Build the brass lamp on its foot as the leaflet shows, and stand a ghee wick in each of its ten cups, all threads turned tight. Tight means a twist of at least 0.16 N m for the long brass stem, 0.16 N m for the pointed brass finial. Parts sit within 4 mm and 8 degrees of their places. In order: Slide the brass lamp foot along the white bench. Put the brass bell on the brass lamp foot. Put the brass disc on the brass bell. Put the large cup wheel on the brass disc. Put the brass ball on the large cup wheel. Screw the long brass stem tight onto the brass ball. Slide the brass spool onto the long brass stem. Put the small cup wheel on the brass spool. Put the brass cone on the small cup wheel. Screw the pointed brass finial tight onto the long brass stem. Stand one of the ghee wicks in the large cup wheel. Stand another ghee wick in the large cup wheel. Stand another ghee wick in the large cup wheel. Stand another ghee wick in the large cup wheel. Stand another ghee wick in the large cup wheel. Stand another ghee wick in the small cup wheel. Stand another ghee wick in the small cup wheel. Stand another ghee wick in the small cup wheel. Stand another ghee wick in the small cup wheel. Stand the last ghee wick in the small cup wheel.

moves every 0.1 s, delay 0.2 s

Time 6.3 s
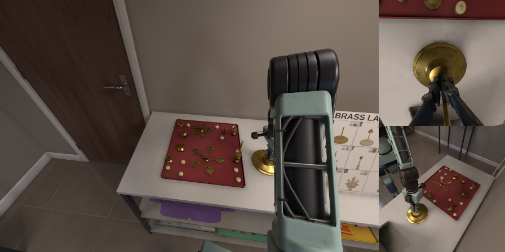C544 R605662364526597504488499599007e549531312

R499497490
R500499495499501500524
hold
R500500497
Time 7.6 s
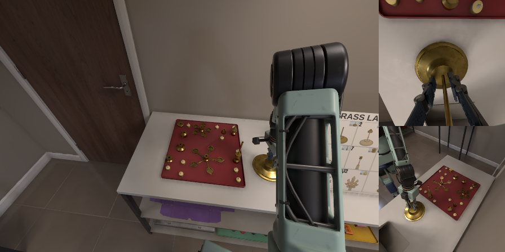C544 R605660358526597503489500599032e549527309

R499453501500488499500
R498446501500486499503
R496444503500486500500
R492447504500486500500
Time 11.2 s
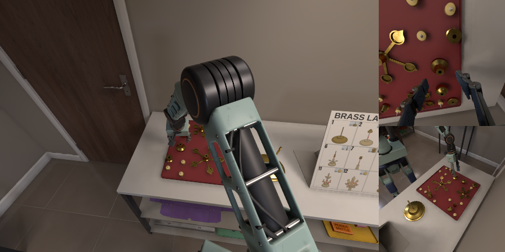C544 R493658391501594535400500502070e514533307

R501522501
R500524501
R500521500
R500516500
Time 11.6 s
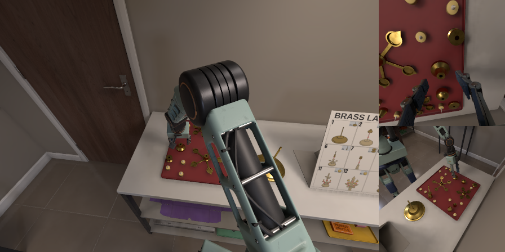C544 R494666391501594534400500502070e512538310

R500509500
hold
hold
R500500499500500500460
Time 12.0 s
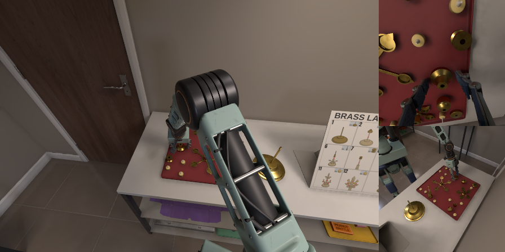C544 R494672391501594534400500502070e511541312

R500500500500500500460
R500500500500500500460
R500500500500500500460
R500500500500500500460
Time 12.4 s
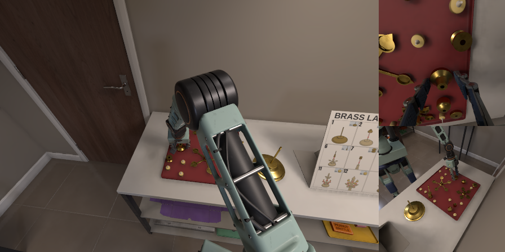C544 R494671391501594535400500502053e511541312

R500500500500500500490
R500500500500500500490
R500500500500500500490
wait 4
R500493500
R502484499
R509475499500499501500
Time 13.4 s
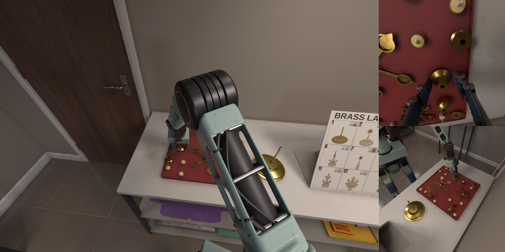C544 R494671391501594534400500502053e511540311

R520471496500498501500
R533469494500498500500
R542468492500498500500
R545470491499497500500
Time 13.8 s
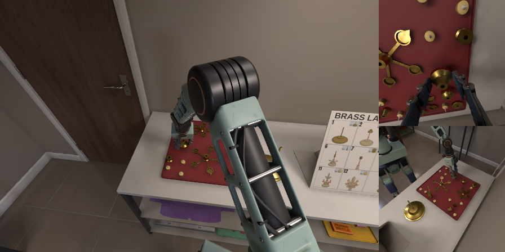C544 R504658389500594535400500499053e520530307

R549471491499497500500
R549472490500497500500
R549472490
R548473490500498499500
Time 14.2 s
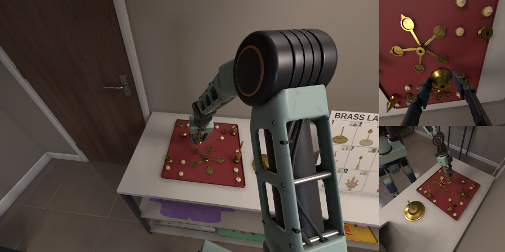C544 R525645384498594535400499495053e537519300

R548474491499497499500
R549474491499497500500
R551475490500497500500
R550476489500497500500
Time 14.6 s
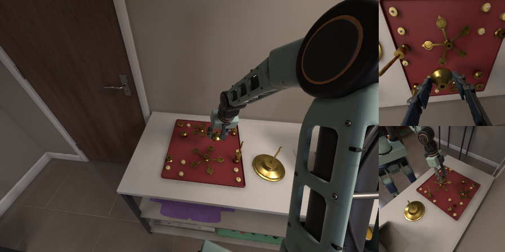C544 R544636380497594534400500491053e552512291

R549477488500497500500
R550478488500498500500
R551479487500498500500
R552482485500497500500
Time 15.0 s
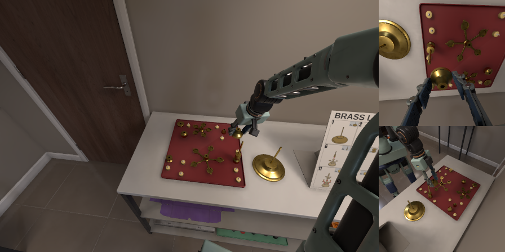C544 R566626374495594534401500487053e563509280

R551485484500497500500
R552490482500497499500
R551496480500497499500
R547505480500498500500
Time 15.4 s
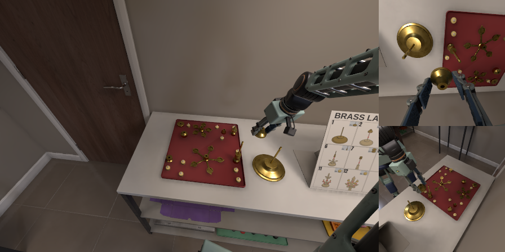C544 R588619367494594533402500483053e570508273

R540511482500498500500
R526514488
R511514494
R503509498500500499500
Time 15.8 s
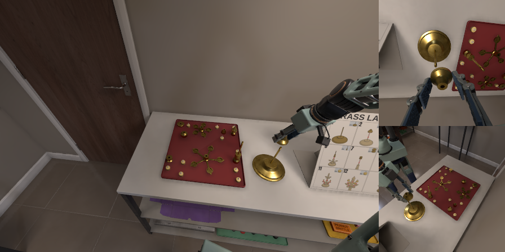C544 R605624359492594533402499479053e578510270

R501504499
hold
hold
hold
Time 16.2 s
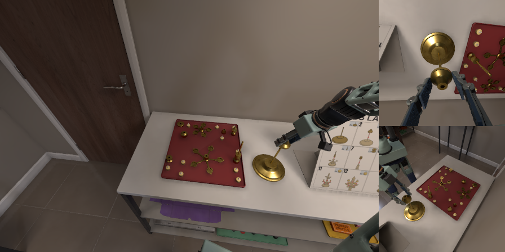C544 R606626359493594533402500479053e580511271

R499503499
R499507499
R499508499
R500506499
R500506499
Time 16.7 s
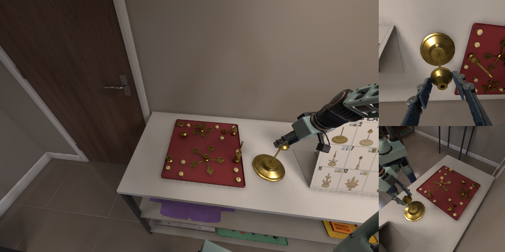C544 R606629358493594533402500479053e580511272

R500508500
R500511500
R500516499
R500524500
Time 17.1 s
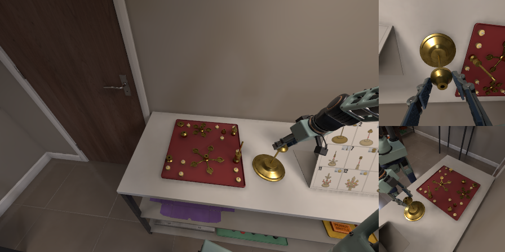C544 R606633358493594533402500479053e582513273

R499533500
R500536500
R500537499
R500534499
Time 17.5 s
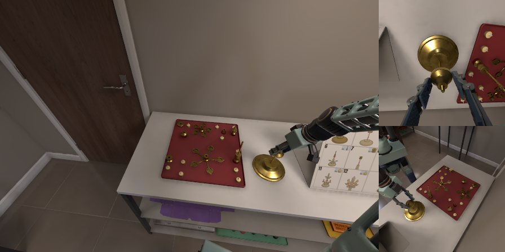C544 R606647358493594533402500479053e588518279

R500530499
R500523499
R500513500
R499506500
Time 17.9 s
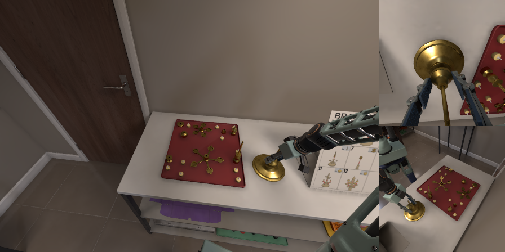C544 R606661358493594533402500479053e594526284

R499503500500500500514
hold
hold
hold
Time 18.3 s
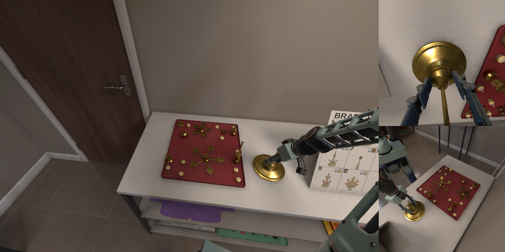C544 R606663359493594533402500479067e595527285

hold
hold
R500492500
R500483501
R499477506501499500500
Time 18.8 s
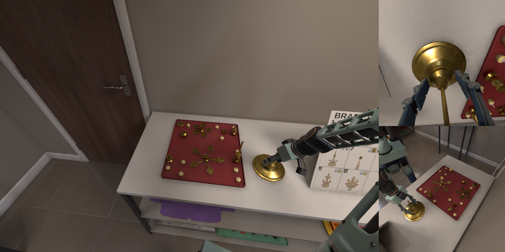C544 R606662358493594533402500479067e595526285

R498477513
R497483524501498500500
R493490534501498500497
R485497536501498501500
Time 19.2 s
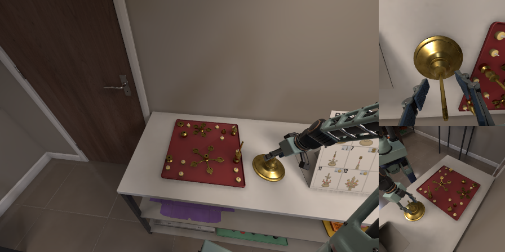C544 R605653363493594534402500478067e591523284

R475500536502498500500
R465501535502498500500
R458501534502498500500
R455501531502498500500
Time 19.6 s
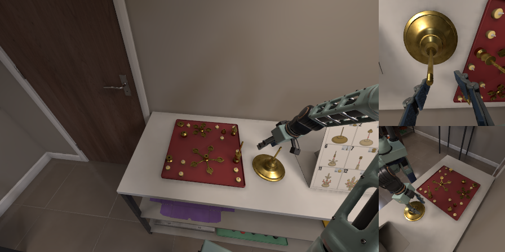C544 R595651380491593536403500474064e586527294

R453501529503498501497
R454501527503498501500
R454501526502498501496
R453501526502497500500
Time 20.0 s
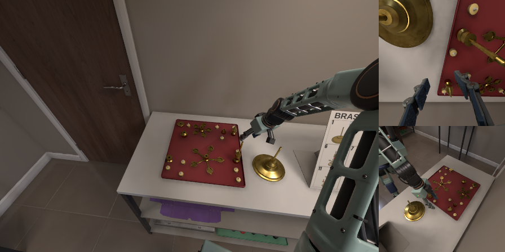C544 R578652392489592538404500472062e577529303

R451501526502497500500
R451502525502498501500
R451501525502498501500
R452502524502498501497
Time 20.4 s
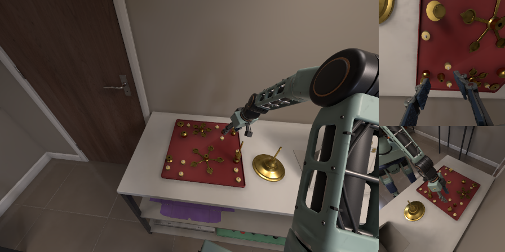C544 R557652404487591540405500468060e565533311

R451501524502498501500
R450502524502498501500
R451502525503497501500
R452503524e468518513
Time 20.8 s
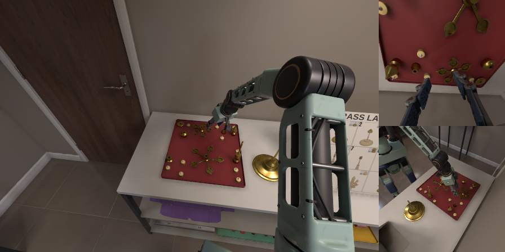C544 R536653415484590541406500465057e552539318

R451504524502498500497e466521513
R451505524503497501500e469524512
R452507524503497501500e471529512
R455509523502498501500
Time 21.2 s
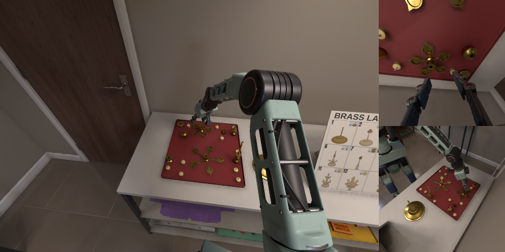C544 R515655426482588543408500462054e539548324

R460511520502498501500
R473512514
R487510507
R495506503
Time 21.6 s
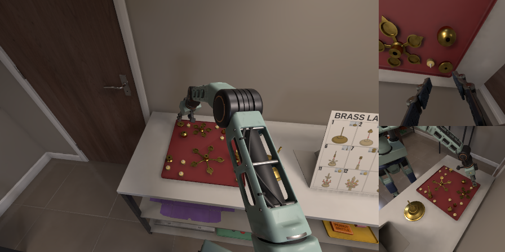C544 R496659436480587545409500458054e529562328

R498504502
hold
hold
hold
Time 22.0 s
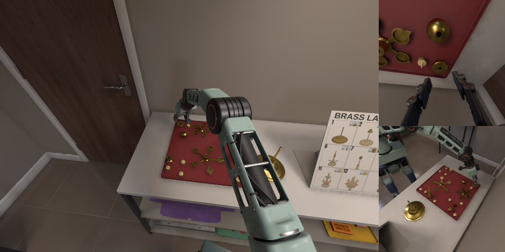C544 R494661438479587545409500458054e528565329

R500509500501500500500
R500519500
R500524499
R500519500
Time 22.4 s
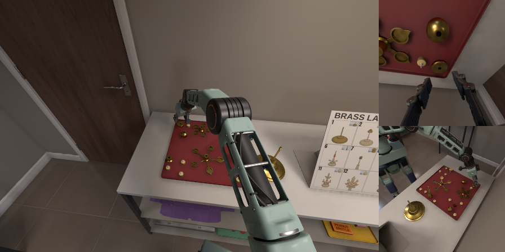C544 R494664438479586546409500458054e528567330

R500512500
hold
hold
R500501500500500500460
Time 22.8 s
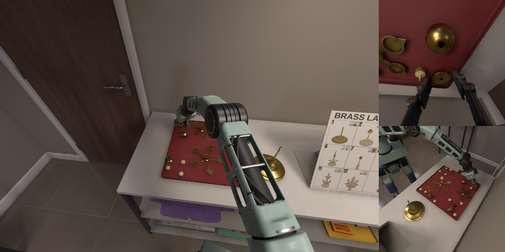C544 R494671438479586546409500458054e527570330

R500501500500500500460
R500501500500500500460
R500500500500500500460
R500501500500500500490
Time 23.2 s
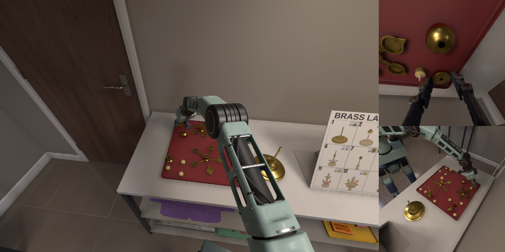C544 R494671438479586546409500458044e528570330

R500501500500500500490
R500501500500500500490
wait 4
R500492500
R501483499
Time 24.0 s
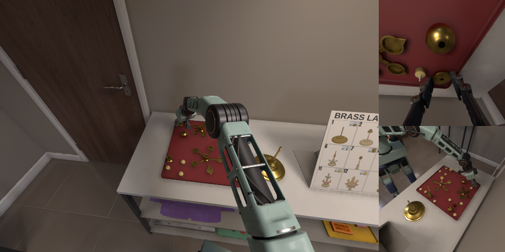C544 R494671438479586546409500458043e528570330

R509473494
R520470487500502499465
R520476488
R510489493
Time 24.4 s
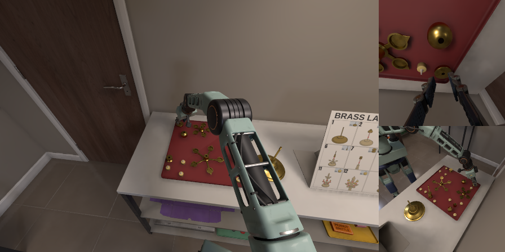C544 R496663435479586546409500459034e531559327

R502500499499500500500
hold
hold
R495501503500494500516
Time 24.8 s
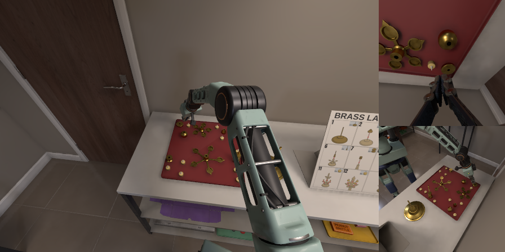C544 R500658433480586546408500460000e532555326

R491503506500487500538
R488505508500483500500
R487505508500481500540
R489504507500483500530
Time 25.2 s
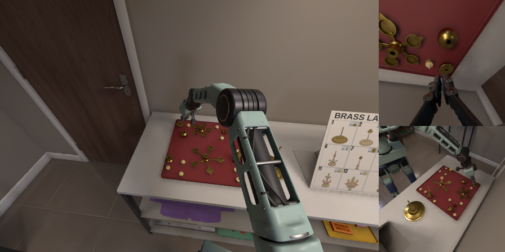C544 R498659434475587543414501449016e536562329

R492503506500487501500
R495502503500492501500
R497501501500496500500
R498500501
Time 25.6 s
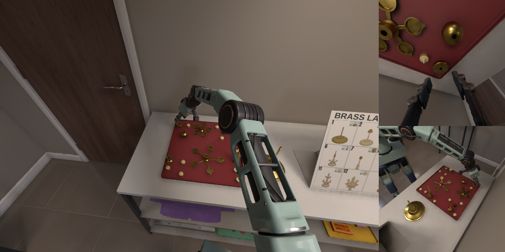C544 R493661437466587536428500431053e538572332

hold
hold
hold
R500510500
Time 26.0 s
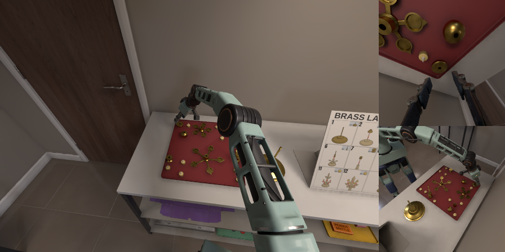C544 R493661438465587535430500429053e537573332

R500520500
R500524500
R500520501501500501500
R500513500
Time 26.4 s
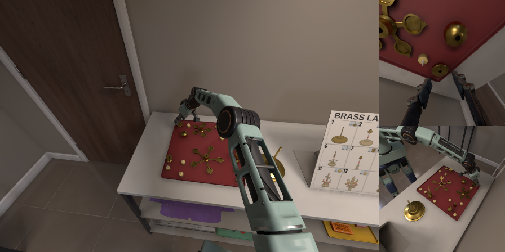C544 R493667438465587535430500429053e537578333

hold
R500500500
hold
R500500500500500499460
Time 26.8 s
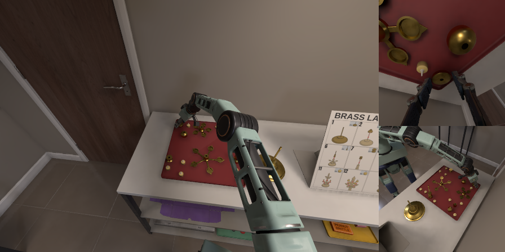C544 R493671438464586536430500429053e538580333

R500500500500500500460
R499500500500500500460
R500500500500500500460
R500500500500500500490
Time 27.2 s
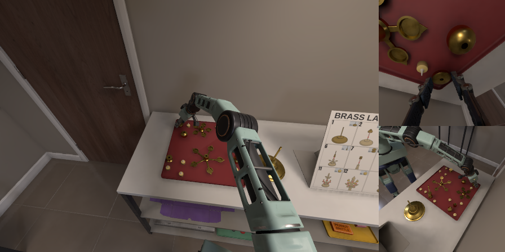C544 R493671438464586536430500429044e537580333

R500500500500500500490
R500500500500500500490
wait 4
R500492500
R502483499500501500500
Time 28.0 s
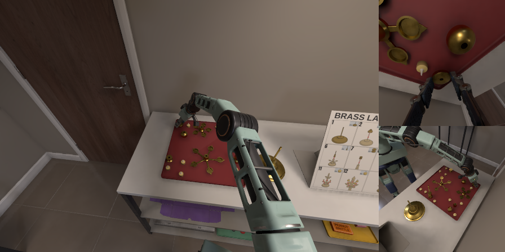C544 R493671438464586536430501429044e537580333

R510473494500503500500
R520468487499504500500
R531467479499505500500
R539471473499506500500
